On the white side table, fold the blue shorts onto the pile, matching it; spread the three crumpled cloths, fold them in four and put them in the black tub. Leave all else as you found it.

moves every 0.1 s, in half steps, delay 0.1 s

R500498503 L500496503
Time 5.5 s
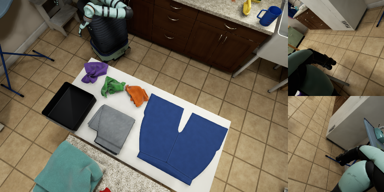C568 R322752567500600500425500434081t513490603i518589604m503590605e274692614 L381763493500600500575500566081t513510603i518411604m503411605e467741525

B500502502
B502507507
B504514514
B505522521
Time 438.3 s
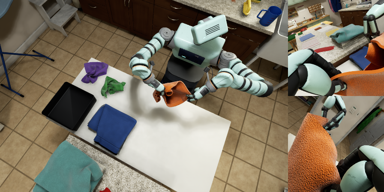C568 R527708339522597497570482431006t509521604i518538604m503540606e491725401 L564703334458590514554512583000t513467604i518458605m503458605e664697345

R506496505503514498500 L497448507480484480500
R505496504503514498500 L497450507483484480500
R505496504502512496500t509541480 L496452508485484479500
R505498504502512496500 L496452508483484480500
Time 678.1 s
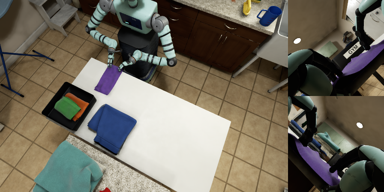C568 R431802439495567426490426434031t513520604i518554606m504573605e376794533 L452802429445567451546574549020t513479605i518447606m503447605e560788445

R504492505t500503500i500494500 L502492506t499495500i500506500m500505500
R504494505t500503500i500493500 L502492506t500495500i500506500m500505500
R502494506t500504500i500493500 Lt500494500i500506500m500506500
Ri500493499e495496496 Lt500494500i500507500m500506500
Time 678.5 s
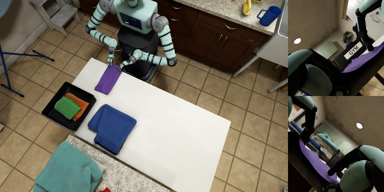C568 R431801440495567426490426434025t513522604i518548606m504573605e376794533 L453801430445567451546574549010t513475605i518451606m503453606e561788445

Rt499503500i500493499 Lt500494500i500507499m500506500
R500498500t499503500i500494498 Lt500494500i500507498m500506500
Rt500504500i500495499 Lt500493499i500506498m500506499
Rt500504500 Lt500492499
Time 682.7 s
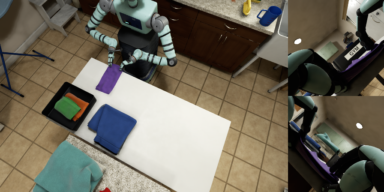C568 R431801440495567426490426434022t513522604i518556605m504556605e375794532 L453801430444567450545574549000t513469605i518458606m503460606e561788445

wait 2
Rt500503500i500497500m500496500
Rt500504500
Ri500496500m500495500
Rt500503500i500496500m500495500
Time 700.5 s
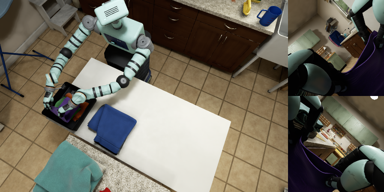C568 R345768333494583444481444419000t513533604i518543605m503540605e349769446 L366768321455583468561555557000t513469605i518458605m503462605e470751375

R516506525 L518508524
R515508524 L514510522500502500500
R514510522 L512510521502502499500
R514512522503502500500 L512510521
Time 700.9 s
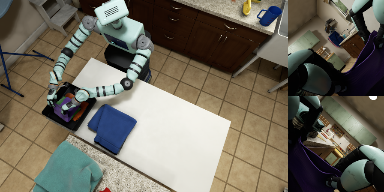C568 R348770337494583444480444419000t513533604i518543605m503540605e348773450 L369770325455583468562555556000t513469605i518458605m503462605e474755374

R512510521 L512510521
R513510518503500500500 L513510518502500499500
R512510516 L512510516
R511512515503500498500 L511510515502500499500
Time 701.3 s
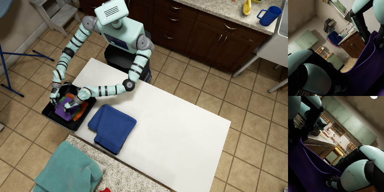C568 R350773341493584446480446418000t513533604i518543605m503540605e348776453 L371773329455584469562554557000t513469605i518458605m503462605e477759374

R509508513 L509510513
R508506511 L508508511502500499500
hold
R502498503
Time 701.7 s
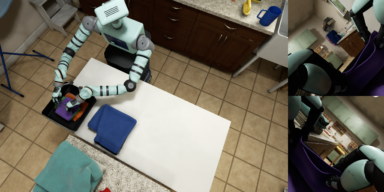C568 R352776344494584447479447418000t513533604i518543605m503540605e348778454 L372776332456584470563553557000t513469605i518458605m503462605e479761374

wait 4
L501496502
hold
hold
R504500505503500500500 L505500506499500498500
R507504510 L507504510500500497500
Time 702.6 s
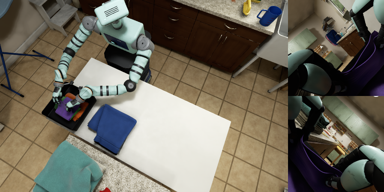C568 R352776344494585448479448417000t513533604i518543605m503540605e348778454 L372776332457585470563553557000t513469605i518458605m503462605e479761374

R508506511503498500500 L508506511503500498500
R509506513504498499500 L509506513503502498500
R511508515 L509506516502502496500
R511510515504500499500 L509508516504500495500
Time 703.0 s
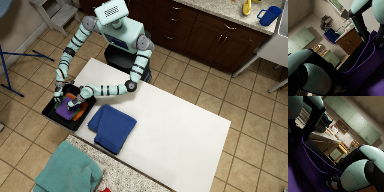C568 R354779347495586450480450416000t513533604i518543605m503540605e348779456 L374779335459587472565550558000t513469605i518458605m503462605e480762374

R511510515506500498500 L509510516505500496500
R508510514506500498500 L511512515505502496500
R508510514506498498500 L509512513504502495500
R511510515506498498500 L508510514504500495500
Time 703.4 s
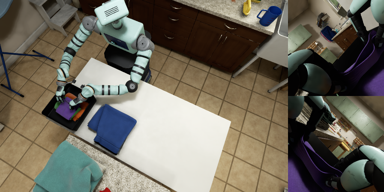C568 R355781349496588453480454414000t513533604i518543605m503540605e348780458 L375781337461589475567546559000t513469605i518458605m503462605e481764374

R509510513507500500500 L508508514504500495500
R508508511507500500500 L508508511504502495500e503494498
R507508510506498498500 L507508510505502496500
R506506508506498498500 L507504510503500498500
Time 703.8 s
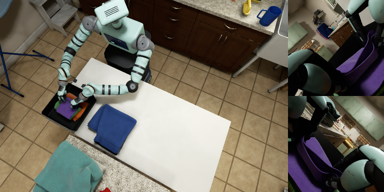C568 R357784352497591458480458411000t513533604i518543605m503540605e348781459 L377784340464591478568542560000t513469605i518458605m503462605e482764374

L505502506
R502496503500500500500 L502498503502500499500
hold
hold
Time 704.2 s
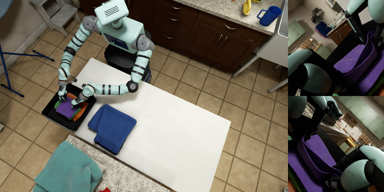C568 R357785352498591459480459411000t513533604i518543605m503540605e348781459 L377785340465591479569540560000t513469605i518458605m503462605e482764374

R504498505503500500500t505537477i497474485m502486491 L505496504500500497500t506459475i496527483
R505498506506500498500t503526486i498484491m501495495 L506496505504500495500t503470485i498517491m501504496
R504496509508500497500t501502497i500504499m500512500 L507496507505500494500t501495497i500495500m500487501
R505494511510500497500t500484500i500519500m500520500 L509496509507500493500t500514499i500480500m500476500
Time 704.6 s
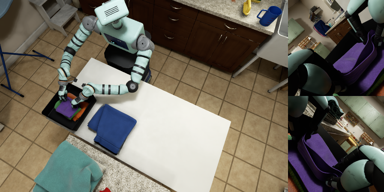C568 R357785354499593462479463409000t513533604i518544605m503542605e347780459 L378785341468593481570537561000t513469605i518457605m504460605e482763374

R507494513512500499500t500480500i499522500m500519500 L510498510507500493500t500518499i500479500
R505496514512500499500t500480501i499520500m500516500 L510498510507500493500t500520500i500479499m500484499
R504498512510500497500t500490501i500508500m500508500 L510496510509500491500t500510500i500491500
R505496511510500497500t500498500i500501500 L510496510507500490500t500503500m500497500
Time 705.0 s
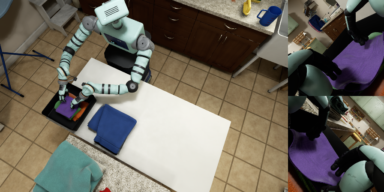C568 R358785356501596471479472406038t513514604i518565605m503564605e347778458 L380785343475596487572528563037t513486604i518435605m504437605e482761373

R505496511510500497500 L508496511507500490500t500499500i500501500
R505496511510500497500 L507496510507500493500
R505496511510500497500 L509496509505500494500
R504496509509500499500 L507496507505500494500
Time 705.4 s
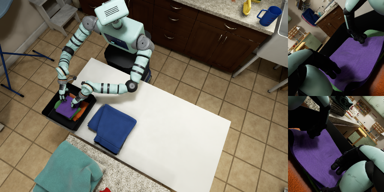C568 R359785359502597478478479405036t513515604i518564605m503564605e346777457 L381785345480597491574521564036t513485604i518436605m503436605e481759373

hold
hold
hold
hold
R505490514504500499500t500497500i500503500m500503500 L513490511503500498500t500503500i500497500m500497500
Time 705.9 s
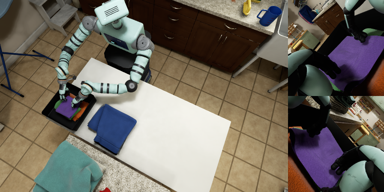C568 R359785359502598480478481404036t513515604i518564605m503564605e346776456 L382785345481598492574519565036t513485604i518436605m503436605e481759373

R506482523506500498500t500493500i500507500m500507500 L520482518505500496500t500507500i500493500m500493500
R505472521504500499500 L519470516503500498500
R502464513 L514460509
R501454509500498500500 L512448506
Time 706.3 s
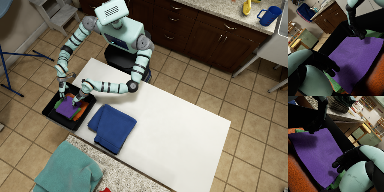C568 R360780363503598483478484404049t513509604i518570606m503570605e344774457 L385780348483598495574516565048t513491604i518430605m503430605e483757371

R501448509 L509442506
R500448510500496500500 L512446506
R499452513 L517454510500502497500
R503456518503496500500 L525460514
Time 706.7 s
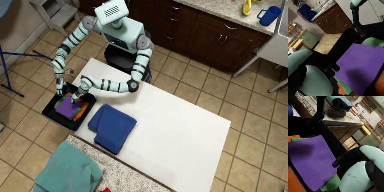C568 R359769365504598483481484403050t513508604i518571605m503571605e341768455 L388768350484599495575515564049t513492604i518429605m503430605e484751369

R504460526503494500500 L530462518
R505464534501492502500 L535464521e526480488
R504466539501494502500 L540466525500502500500
R506468545500494500500 L544468530
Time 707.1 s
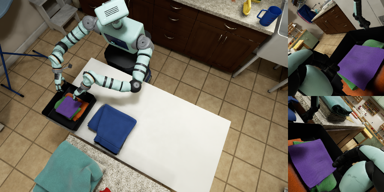C568 R360762372503599484485485402050t513508604i518571605m503571605e337764458 L395762354484599495575516564049t513492604i518429605m503430605e490747367

R508470549500494500500 L548472532500502497500
R508474551503494500500 L552476534
R507478554503494500500 L553480536
R507484554503494500500 L552484534502502499500
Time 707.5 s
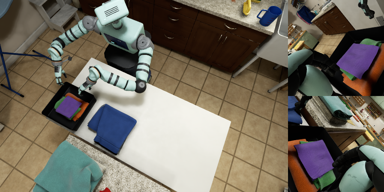C568 R361757383504599485490485402050t513508604i518571605m503571605e333760465 L405757361485599494576515563049t513492604i518429605m503430605e499744365

R506486553502494499500e487496534 L551488532
R506490550500496500500e491500531 L547492530500500497500
R506492543501496502500 L542496527
R503496525 L525498517
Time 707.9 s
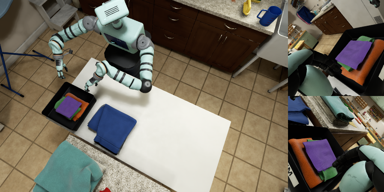C568 R362755394504599485494486401050t513508604i518571605m503571605e330759473 L416755368486599494576515563049t513492604i518429605m503430605e507742365

R503496508 L509498506502502499500
hold
hold
hold
